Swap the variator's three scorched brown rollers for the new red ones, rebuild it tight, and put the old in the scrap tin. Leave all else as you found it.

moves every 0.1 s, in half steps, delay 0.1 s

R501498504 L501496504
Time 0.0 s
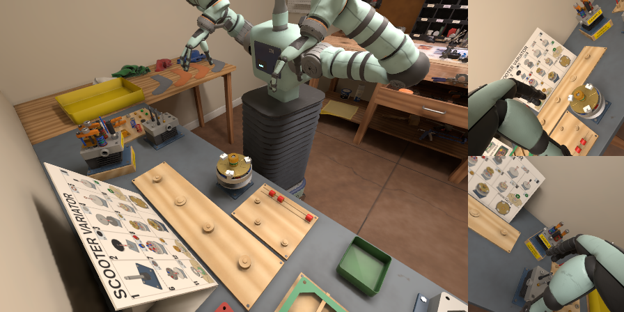C542 R467565446500600500415500447081t513490603i518589604m503590605e460517529 L536561392500600500585500552081t513510603i518411604m503410605e618556395

B501503501
B504510504
B508520509
B512531514
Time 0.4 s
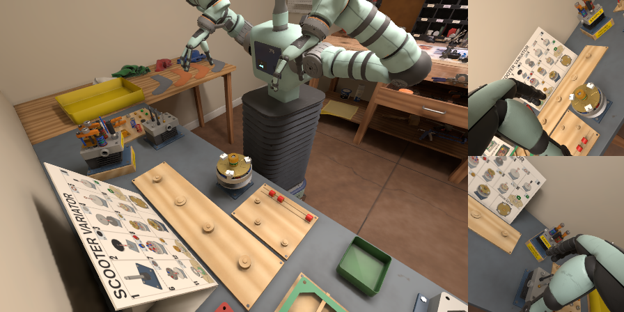C542 R469564442500600500416500446081t513490603i518589604m503590605e461517523 L538560388500600499584500554081t513510603i518411604m503410605e620556392

B515540517
B518547520
B520554523
B522558525
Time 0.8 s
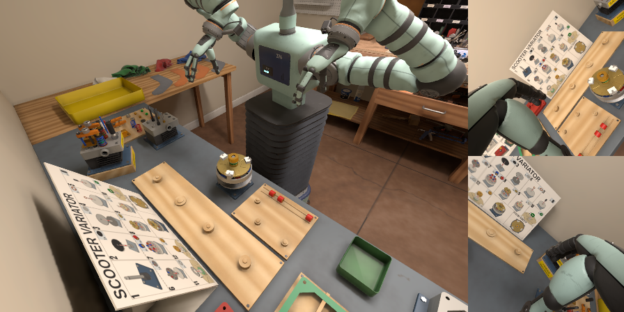C542 R478565414500600500419500441081t513490603i518589604m503590605e465517496 L550561364500600500581500559081t513510603i518411604m503410605e632556374

B523561526
B523562527
B522561526
B521558525
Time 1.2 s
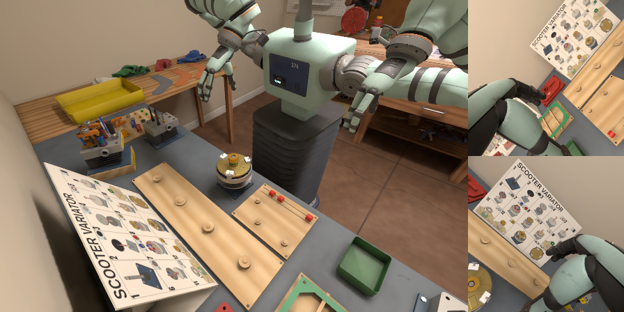C542 R493565379500600500424500435081t513490603i518589604m503590605e474517461 L569561336500600500576500565081t513510603i518411604m503410605e649556353

B520554523
B518548521
B516540517
B513531514
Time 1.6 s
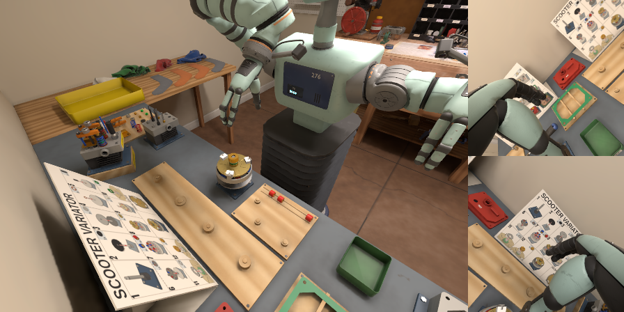C542 R507565353500600501428500430081t513490603i518589604m503590605e482517433 L586561314500600500572500570081t513510603i518411604m503410605e664556336

R496496508 B508521510
B504511505
hold
hold
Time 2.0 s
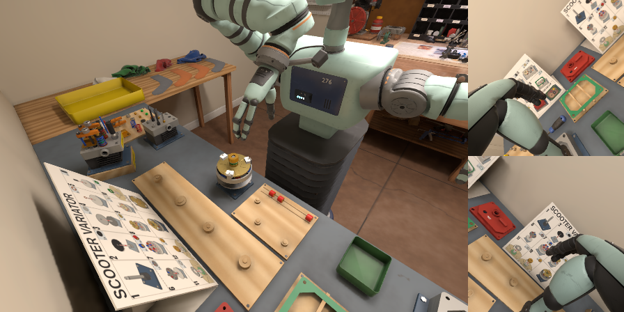C542 R511565346500600500430500429081t513490603i518589604m503590605e484516426 L590561309500600500570500571081t513510603i518411604m503410605e669556332

hold
hold
hold
hold
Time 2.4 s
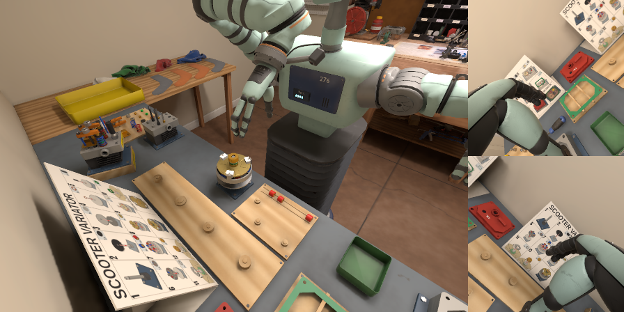C542 R511565346500600500430500429081t513490603i518589604m503590605e485517425 L590561309500600500570500571081t513510603i518411604m503410605e669556332

hold
hold
hold
hold
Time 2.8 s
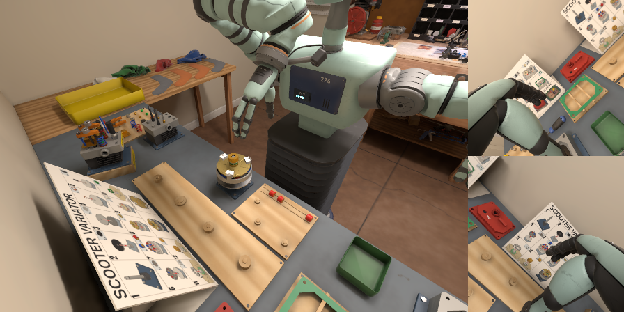C542 R511565346500600500430500429081t513490603i518589604m503590605e485517425 L590560309500600500570500571081t513510603i518411604m503410605e669556332

hold
Ri501500500
Rm501500500
Ri502500500m502500500
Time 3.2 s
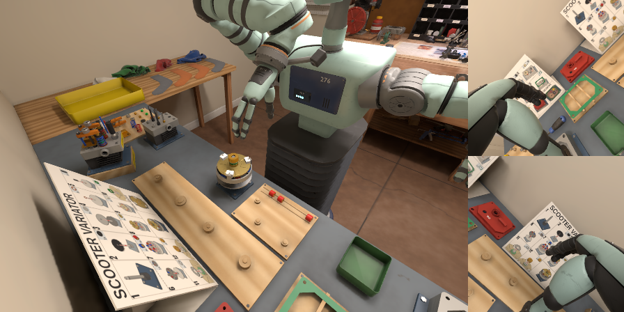C542 R511565346500600500430500429081t513490603i519589604m504590605e485517425 L590561309500600500570500571081t513510603i518411604m503410605e669556332

hold
hold
hold
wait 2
Lm500501500
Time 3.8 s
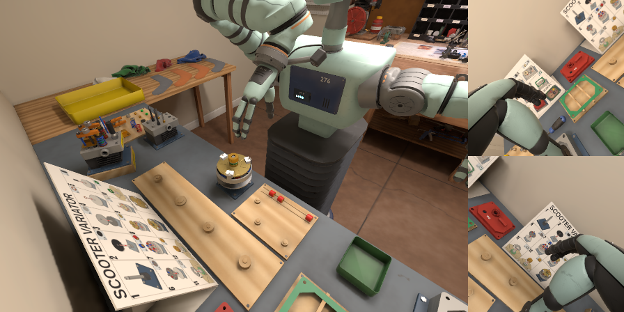C542 R511565346500600500430500429081t513490603i520589604m505590605e485517425 L590561309500600500570500571081t513510603i518411604m503410605e669556332

Li498500500m500513500
Li497500500m500540488
Li496500500m501546471
Li497500500m502534461
Lm502515470
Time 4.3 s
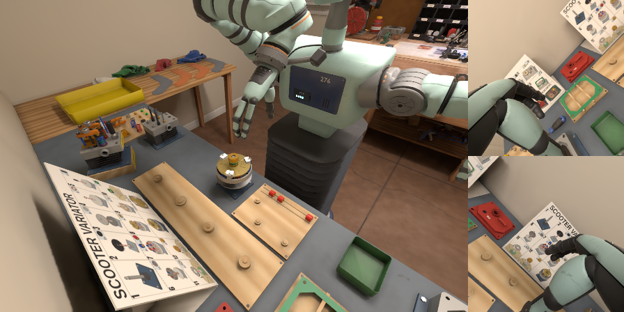C542 R511565346500600500430500429081t513490603i520589604m505590605e485517425 L590561309500600500570500571065t513510603i514411604m504455585e669556332

Lm501504485
hold
hold
R496506510500504500500t500505501i500492501m500494500 L494500508500506500500t500495501i500505501
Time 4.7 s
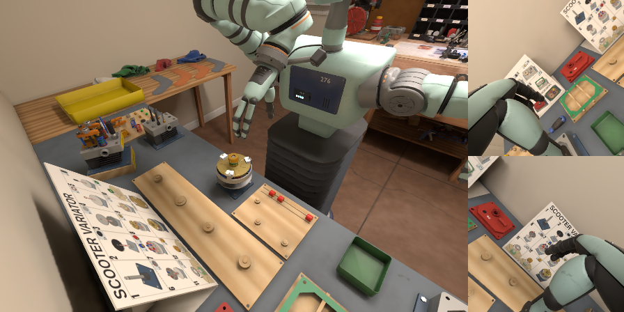C542 R511565346500600500430500429081t513490603i520589604m505590605e485517425 L590561309500600500570500571061t513510603i513411604m505463563e669556332

R493518520500510500500t500511501i500486501m500489500 L486504512500512500500t500491500i499510498
R485534532500520500500t500512501i500487500m500488500 L475510519500520500500t500489495i500512493
R479548545500526500500t500512500i500489500m500488500 L467516523500528500500t500487489i500510489
R477556551500530500500t500511500i500495500m500488500 L461520527500532500500t500489487i500509488
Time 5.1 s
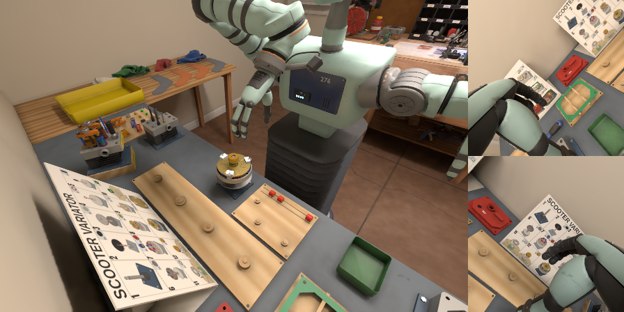C542 R509571351500600500422500437063t513501605i520575605m505578605e482518427 L586563312500600500578500562042t513499602i513425601m505463563e668555331

R476560555500534500500t500505500i500495500m500495500 L459520529500534500500t500492495i500502499
R476562557500534500500t500505500m500495500 L459522529500536502500t500487499i501512497m500500498
R476564557500534500500t500505500i500497500 L459522529500536502500t500498497i500502497m500500499
R476564555500534500500t501521497i499490499m500490498 L459522529500536502500t500493497i501507497m500500499
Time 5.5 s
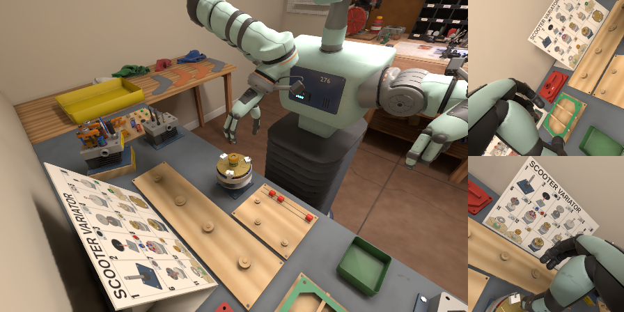C542 R503585362500600499409500458047t513509605i520569605m505569605e478521429 L577568317500600500592500540024t513486594i513436594m505463562e665552330

R476562555502534500500t500502500i500498500m500498500 L459522529500538500500t500504497i500496498m500500501
R477558551502532500500t500496500i500502500m500502500 L457522529500538500500
R479552545500528500500 L457520529500536502500
R487536534500520500500t500495500 L459520527500536502500
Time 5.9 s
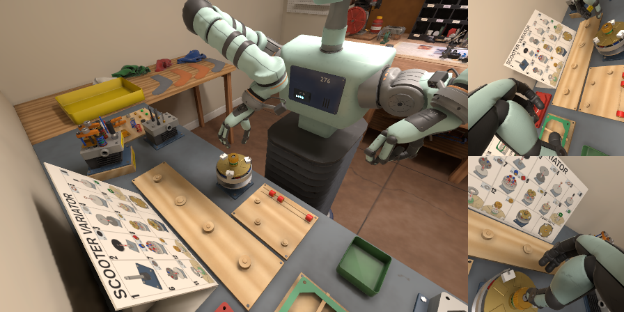C542 R498599373500600500402500482039t513514604i520566605m505566605e474527428 L567574323501600500599499513027t513488590i513433591m505463562e661543330

R493522524500520500500e494520492 L459522527500536500500
R496510514502550500500e509518472 L459522529500536500500
R498500504502586500500e523520453 L459522529500536502500
R500496500500602500500 L459524527502536502500
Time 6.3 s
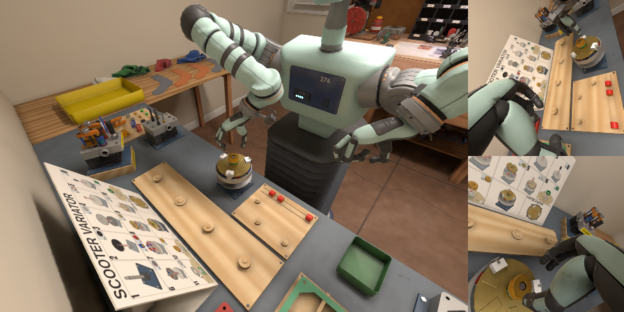C542 R496603377500600500401500513044t513511604i520567605m505568605e476531423 L558579329501600499599499485028t513489590i513433591m505463563e651530331

R502498502500604500500 L459522525502536502500
R500498504500604500500 L457522527500536500500
R500498504500606500500 L457522531500536500500e435492482
R500498504500604500500 L457522531500534502500e437508476
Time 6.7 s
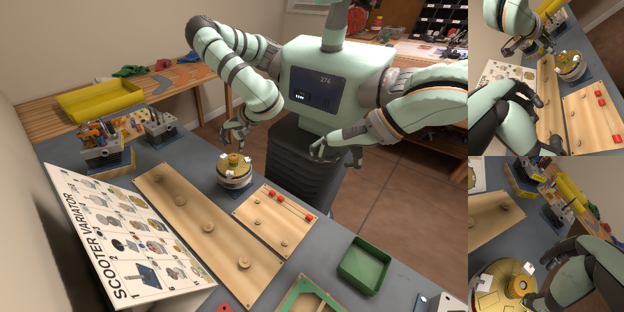C542 R497603377500600500441500581044t513511604i520567605m505568605e477537418 L549585333501600500591499459028t513489590i513433591m505463563e637524329

R500498504500604500500e472562503 L459522529500534502500e437514476
R500498502500604500500 L461520527500534502500e439516480
R500498504500604500500 L465518525500530500500e443518482
R500498504500604500500 L475512521500522500500e458518485
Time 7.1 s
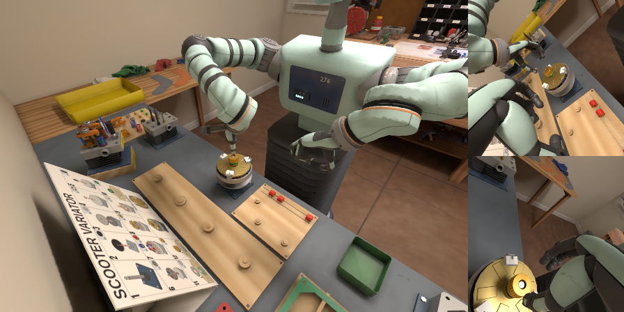C542 R497603377500600500517500599044t513511604i520567605m505568605e469552421 L540590339500600500578500437028t513489590i513433591m505463563e625527325

R500498504500604500500 L484506516500514502500e474514491
R500500504500606500500 L494502510
R502498504500606500500 L500498504500502500500
R502498504500606500500
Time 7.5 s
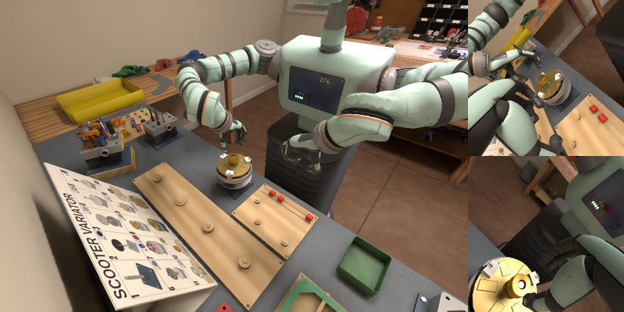C542 R496603377500600500582500557044t513511604i520567605m505568605e462574432 L537592341500600500572500430028t513489590i513433591m505463563e622529324

R500498502500606500500
R500498502500606500500e503588554
R502496502500606500500
R502496502500606500500
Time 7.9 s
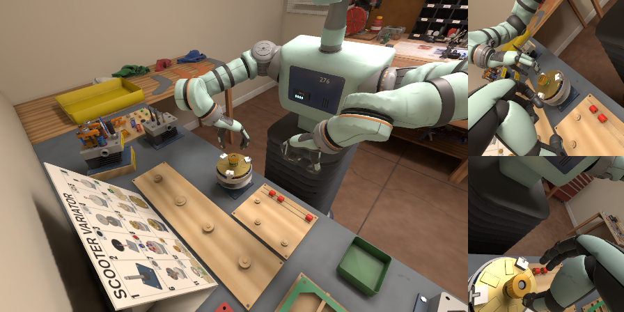C542 R496603377499600500598501480044t513511604i520567605m505568605e462593444 L537592341500600500571500430028t513489590i513433591m505463563e622529324

R502498502500598498500e515558536
R502498502500560498500
R502496500500522498500
hold
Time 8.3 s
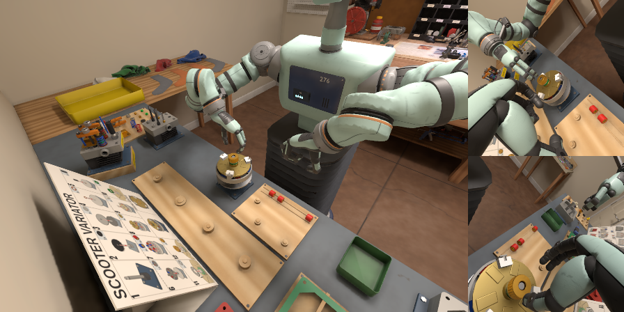C542 R497603377500600499571500430044t513511604i520567605m505568605e464601449 L537592341500600500571500430028t513489590i513433591m505463563e621529324

hold
hold
hold
R502496504 L502496504
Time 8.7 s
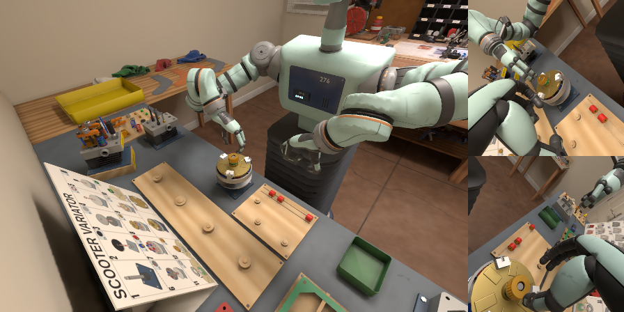C542 R497603377500600500571499430044t513511604i520567605m505568605e464601449 L537592341500600500571500430028t513489590i513433591m505463563e621529324

R502496506 L502494504
L502494504
hold
hold
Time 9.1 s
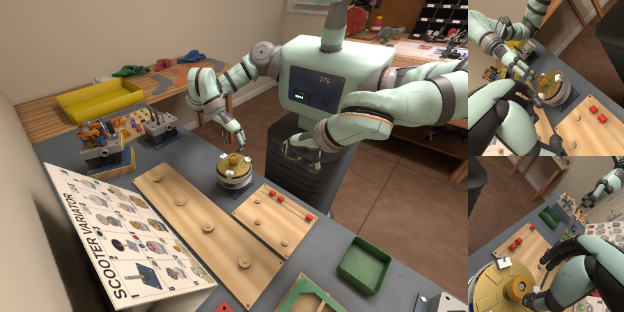C542 R497603377500600500571500430044t513511604i520567605m505568605e464601450 L537592342500600500571500430028t513489590i513433591m505463563e622529324

R502510502
R502526502
R500540502
R498544502t500501500i500499500m500498500
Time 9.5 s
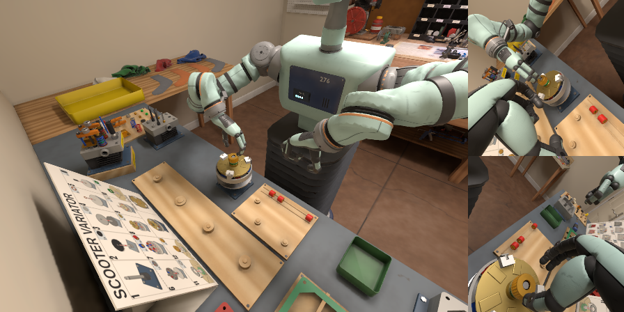C542 R497609377500600500571499430044t513511604i520567605m505568605e465604452 L537592342500600500571500430028t513489590i513433591m505463563e622529324

R500536502t500506500i500497500
R502524502t500501500i500499500m500499500
R502510502
hold
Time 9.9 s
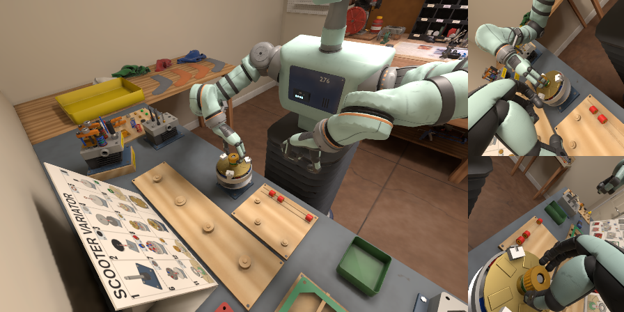C542 R497615377500600500571499430040t513513604i520566605m505566605e466607454 L537592342500600500571500430028t513489590i513433591m505463563e622529324

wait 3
R500498500
hold
hold
R500496502
hold
hold
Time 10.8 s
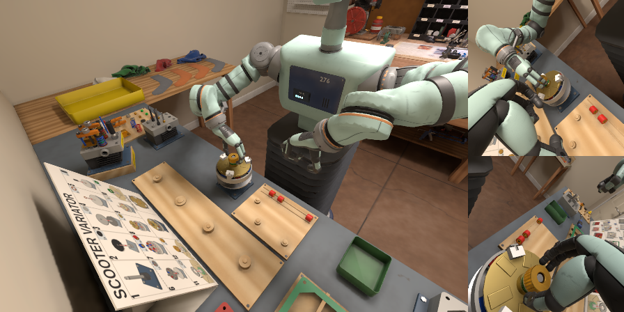C542 R496615377500600500571500430041t513513604i520566605m505566605e466607454 L537592342500600500571500430028t513489590i513433591m505463563e622529324

Rt500505500i500495500m500495500
hold
Ri500495500m500495500
Rt500504500i500496500m500495500
Ri500496500m500496500
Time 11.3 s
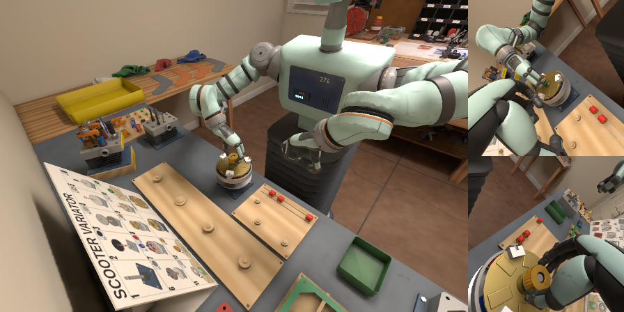C542 R496615377500600500571500430032t513517604i520561605m505561605e466607454 L537592342500600500571500430028t513489590i513433591m505463563e622529324

Rt500499500i500501500m500495500
Rt500507499i500497499m500497499
Rt502522493i499489497m500491496
Rt503529490i499486496m500488495
hold
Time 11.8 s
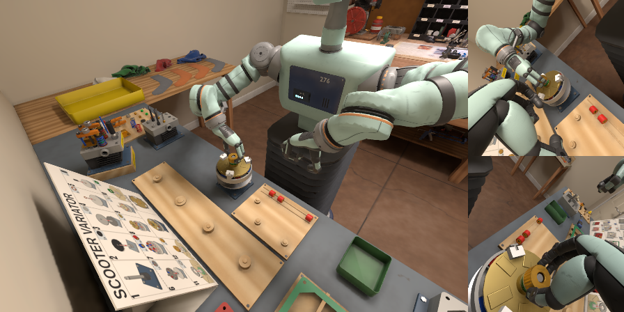C542 R496615377500600500571500430026t513520604i520559605m505558605e466607454 L537592342500600500571500430028t513489590i513433591m505463563e622529324

Rt503527490i498486496m499487495
Rt503528490i498485496m499486495
R502496502500496500500
R502496502500490500500t503529489m500486494
R502496502500488500500t503530488i497485496m500486494
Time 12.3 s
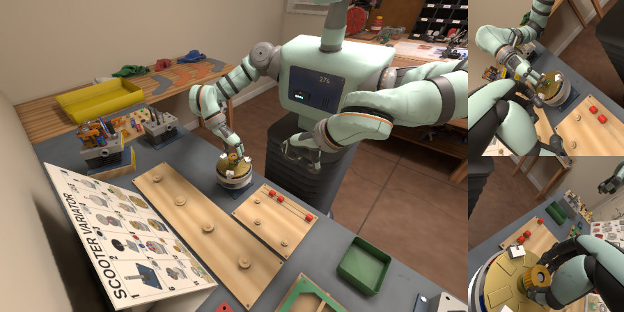C542 R496615377500600500574499432025t513520604i521558605m504557605e466607453 L537592342500600500571500430028t513489590i513433591m505463563e622529324

R502496502500486500500t503532487i497484495m500485494
R502496502500484500500t503536484i497481494m500483493
R502496502500484502500t502537483m500483492
R504496502500482502500
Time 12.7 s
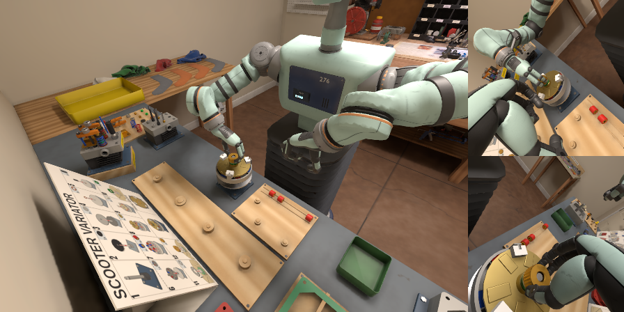C542 R496615377500600500581500441025t516520604i520559605m504557605e465605452 L537592342500600500571500430028t513489590i513433591m505463563e622529324

R504496502500480500500i498480493
R504496502500480500500
R504496504500478500500
R504496504500476500500t497536483
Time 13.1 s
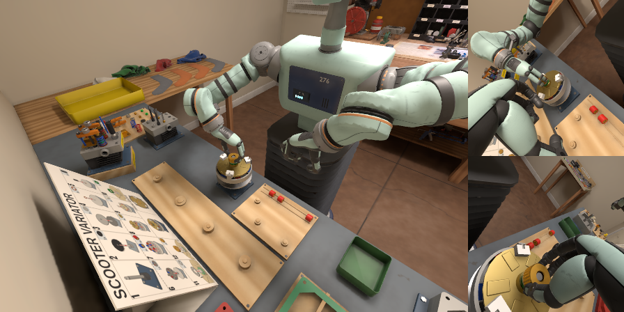C542 R496615377500600500588500453024t519521604i519559605m503556605e464602450 L537592341500600500571500430028t513489590i513433591m505463563e622528324

R506496504500472500500
R506496504500468500500t494536483
R506496504500464500500
R506496504500462500500
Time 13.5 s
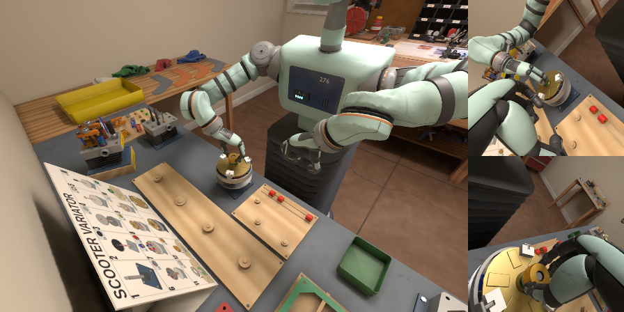C542 R496615377500600500596500474024t519520604i519559605m503555604e463598447 L537592342500600500571500430028t513489590i513433591m505463563e622528324

R504496504500458500500t493536483
R504496504500466500500
R504498502500484500500
Re504502492
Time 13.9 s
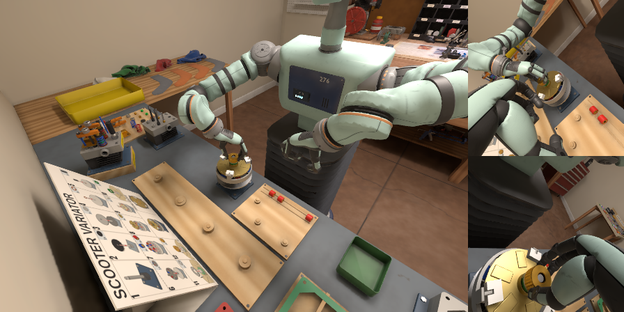C542 R496615378500600500600500495024t509520604i520557605m504557605e462593444 L537592342500600500571500430028t513489590i513433591m505463563e622528324

Ri497483494m501482492
hold
Rt506536484
R504496498500476502500t505532487i498485495m500484493
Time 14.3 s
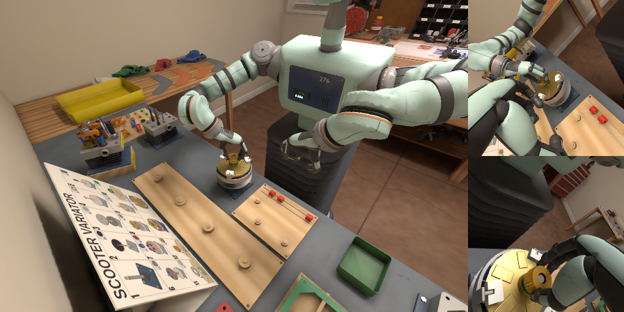C542 R497615378501600500600499495025t507520604i520557605m505558605e462594443 L537592342500600500571500430028t513489590i513433591m505463563e622528324

R504498500500434502500t505529489i498487496m500486494
R504498502500406500500t505526491i498488497m500487495
R504496502500398500500t506525492i497490497
R504496502500398502500t506524493m499488496
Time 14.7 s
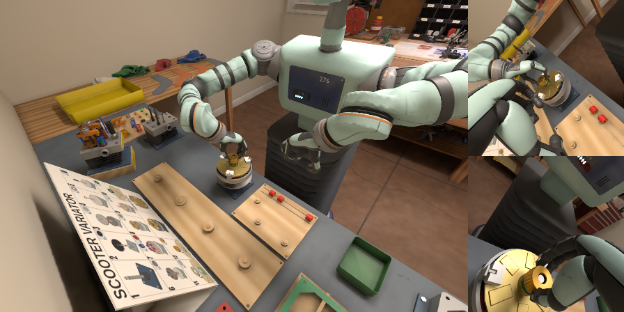C542 R497615378501600500584500554025t509519604i521557605m506558605e462578432 L537592341500600500571500430028t513489590i513433591m505463563e622528324

R504496502498398502500t505523493m499489496
R502496504500396500500i498490498e534418439
R502496504500396500500t502523493m500491497
R502496502500396502500i498491498
